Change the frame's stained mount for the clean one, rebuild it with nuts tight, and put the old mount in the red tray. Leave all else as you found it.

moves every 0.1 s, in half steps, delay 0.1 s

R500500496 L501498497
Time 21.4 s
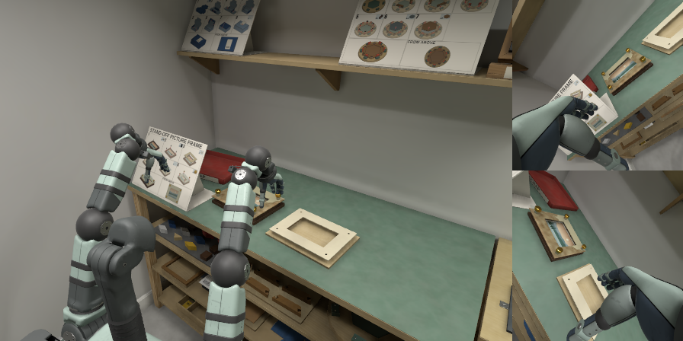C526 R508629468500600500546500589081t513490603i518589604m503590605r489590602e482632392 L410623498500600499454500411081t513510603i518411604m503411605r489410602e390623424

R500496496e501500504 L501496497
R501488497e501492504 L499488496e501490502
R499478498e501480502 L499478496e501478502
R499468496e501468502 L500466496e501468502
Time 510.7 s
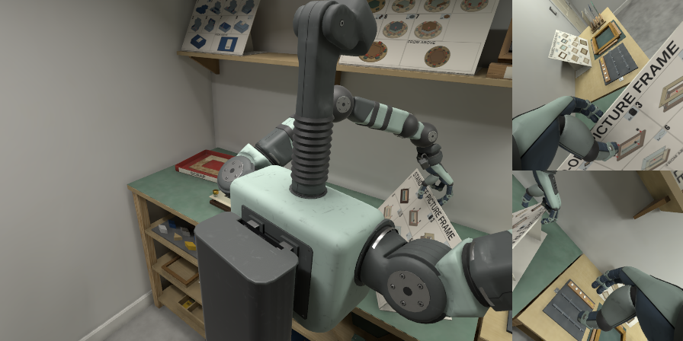C526 R654598387500600500569500573041t512513605i520566605m505566605r492534555e607542307 L627624454480598503404479519045t512490604i520432606m505432605r491466556e546548445

L493512499
hold
hold
hold
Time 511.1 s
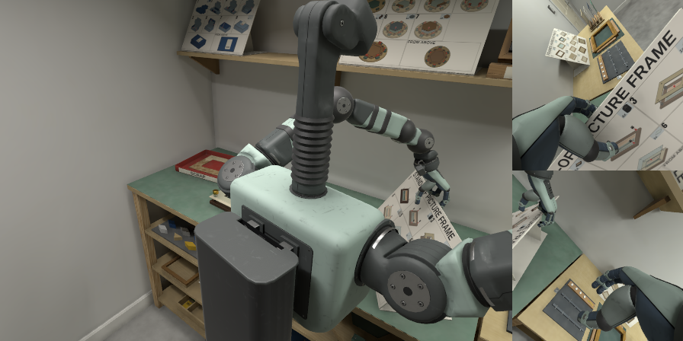C526 R654598387500600500569500573041t512513605i520566605m505566605r492534555e607542307 L626626454480598504404479519045t512489604i520432606m505432605r491466556e546549445

Lt500498500i500502500m500501500
Lt500495500i500505500m500505500
Li500505500
Lt500495500i500506500m500505500
Lt500496500i500506500m500505500
Lt500496500i500506500m500505500
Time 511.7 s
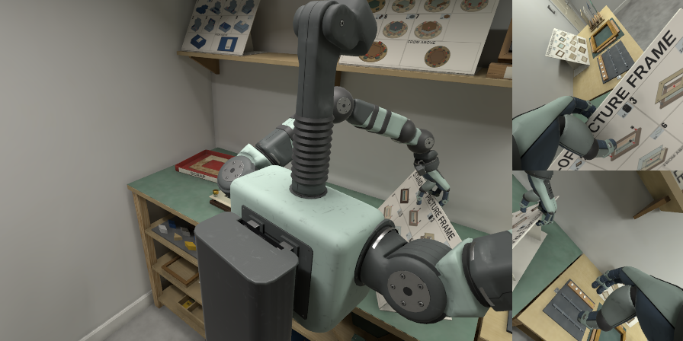C526 R654598387500600500569500573041t512513605i520566605m505566605r492534555e607542307 L626626454480598504404479519031t512483604i520440606m505439605r491466556e546549446

Lt500496500i500506500m500505500
Lt500496500i500506500m500505500
Lt500496500i500506500m500505500
Lt500495500i500506500m500505500
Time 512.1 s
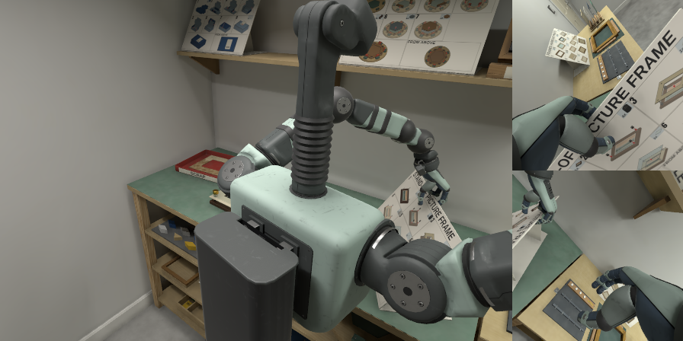C526 R654598387500600500569500573041t512513605i520566605m505566605r492534555e607542307 L626626454480598504404479519021t512479605i520447606m505445605r491466556e546549445

Lt500495500i500506500m500505500
Lt500495500i500502499m500505500
Lt500495500m500505500
Lt500495500m500505500
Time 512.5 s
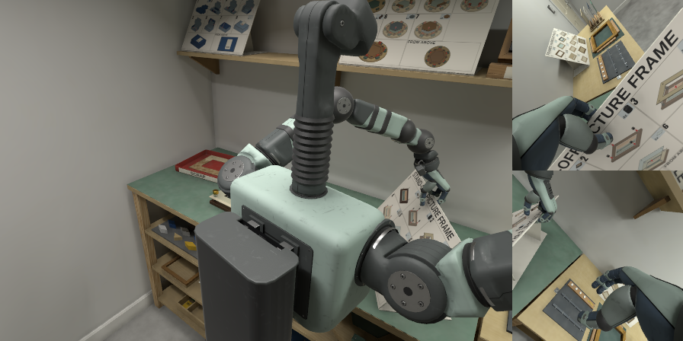C526 R654598387500600500569500573041t512513605i520566605m505566605r492534555e607542307 L626626454480598504404479519011t513473605i520450605m505450605r491466556e546549445

Lt500495500m500500499
Lt500495500m500499500
Lt500495500m500499500
Lt500495500i500499500
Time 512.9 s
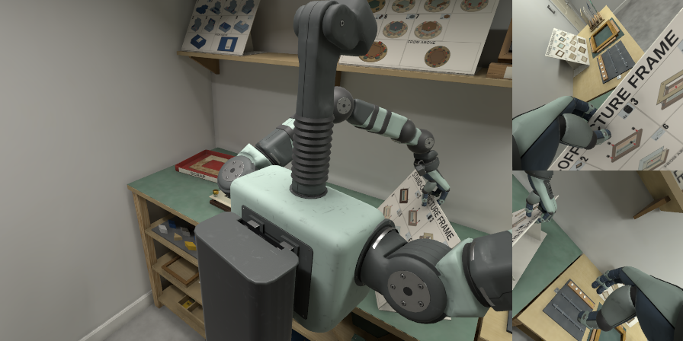C526 R654598387500600500569500573041t512513605i520566605m505566605r492534555e607542307 L626626454480598504404479519005t513468605i520450605m505450606r491466556e546549446

Lt500498499i499500500m500502499
Lt501491496i499505499m500506497r500500498
Lt502482491i498510497m499511495
Lt503477487i498513495m499513493r500500497
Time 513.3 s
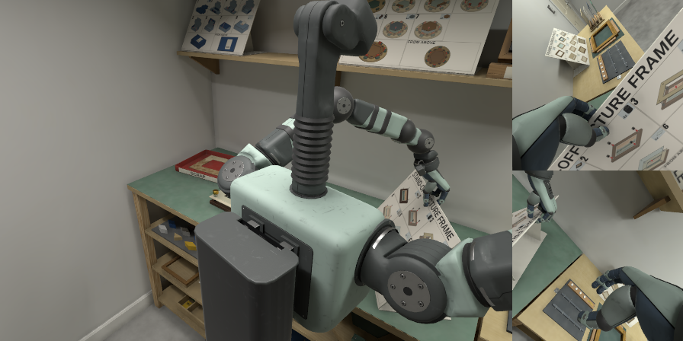C526 R654598387500600500569500573041t512513605i520566605m505566605r492534555e607542307 L626626454479598503404479519000t513462602i520452605m505452605r491466553e546549446

hold
Lt503479489m499513494r500500498
Lr500500498
Lt503480489m499513493r500500498
Lr500500498
hold
L494496500r500499498
L487492502
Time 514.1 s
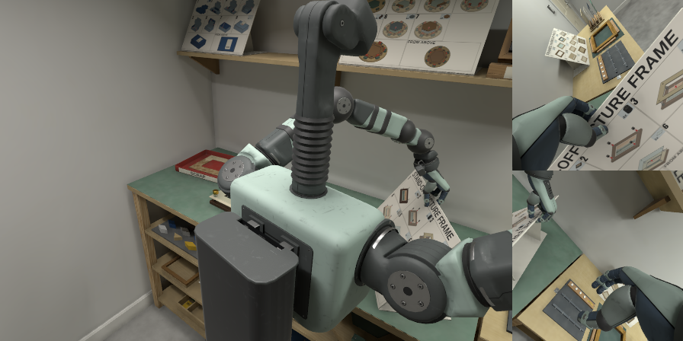C526 R654598387500600500569500573041t512513605i520566605m505566605r492534555e607542307 L626626454480598503404479519000t513462603i520452605m505452605r491466550e546549446

L475486504
L458480508r500499498
L445474511
L438474513502498501500
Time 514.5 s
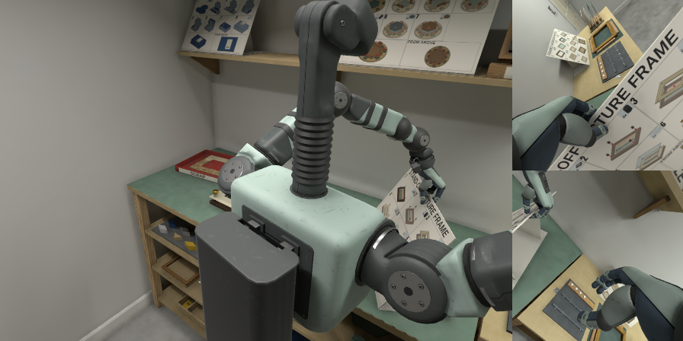C526 R654598387500600500569500573041t512513605i520566605m505566605r492534555e607542307 L620624455480598503404480519000t513462603i520452605m505452605r491465548e540542447

L440474511
L452470509
L469458508
L483440504
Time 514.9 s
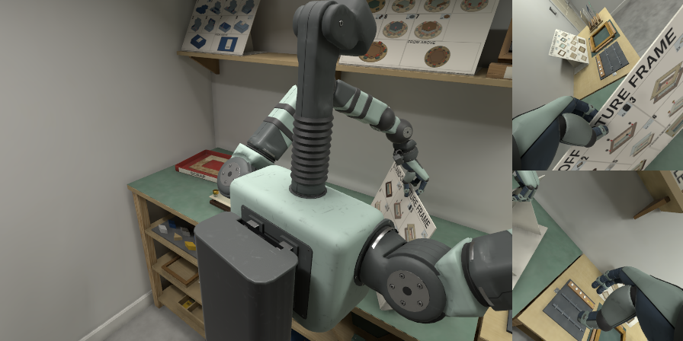C526 R654598387500600500569500573041t512513605i520566605m505566605r492534555e607542307 L610618457480598504404479518000t513462603i520452605m505453604r491464547e531534447

L487424502
L478424507
L461438514
L443478522
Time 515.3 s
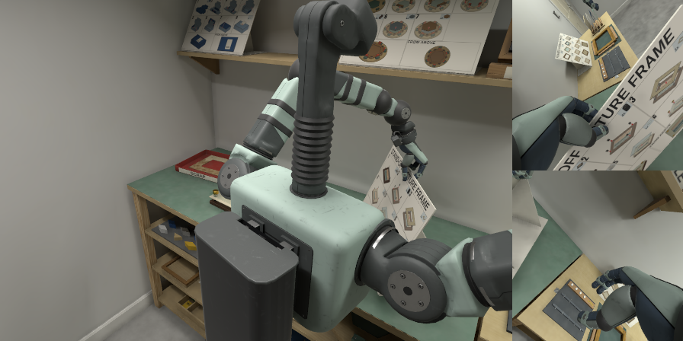C526 R654598387500600500569500573041t512513605i520566605m505566605r492534555e607542307 L606603459479598504404479518000t513462603i520452605m505453604r491464547e524528445

L432518529
L430540532
L430544532
L431542530
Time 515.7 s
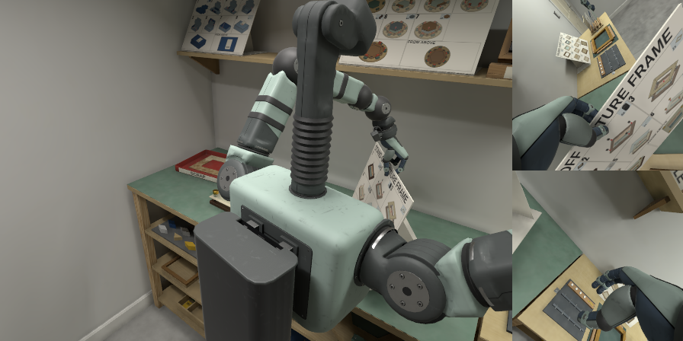C526 R654598387500600500569500573041t512513605i520566605m505566605r492534555e607542307 L591609466479598504404479518000t513462603i520452605m505453604r491464547e515526448

L434540527
L439536524
L446532522t502479489m499511494r500499500
L450536520
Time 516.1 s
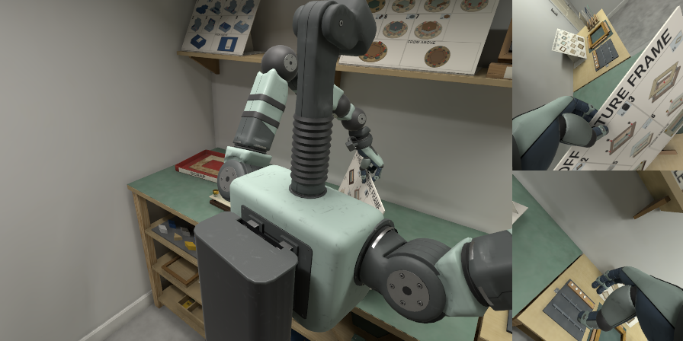C526 R654598386500600500569500573041t512513605i520566605m505566605r492534555e607542307 L580615470482598504404481518000t513463603i520452604m505453604r491464546e509525452

L454542519t503478488
L467542514
L479536508
hold
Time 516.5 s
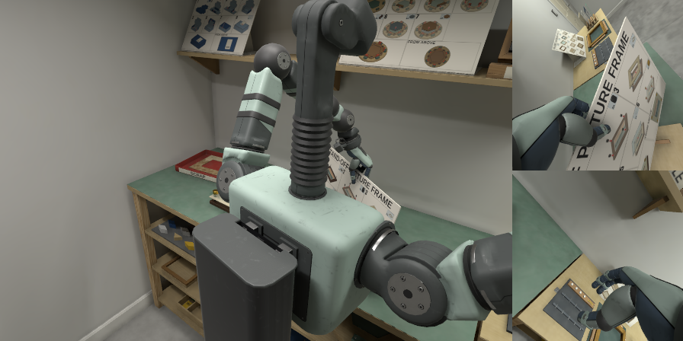C526 R654598387500600500569500573041t512513605i520566605m505566605r492534555e607542308 L575618473481598505404480518000t520461602i520450605m504460600r491463546e508525453

Lm501503499
hold
B499505500
B498513500
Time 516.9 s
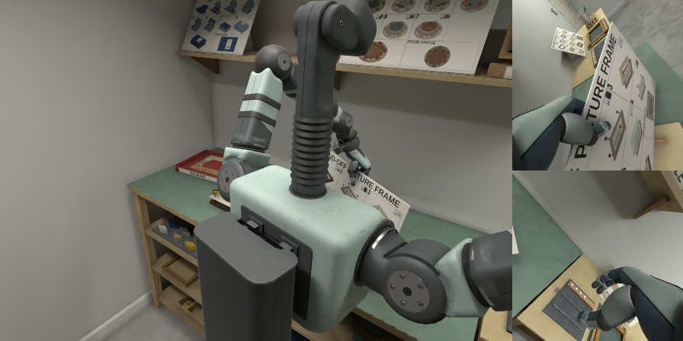C526 R654598386500600500569500573041t512513605i520566605m505566605r492534555e607542308 L575618472481598504404481518000t521461602i520450605m505459601r491463547e507525454

B496522499
B495530499
B493539500
B492546500
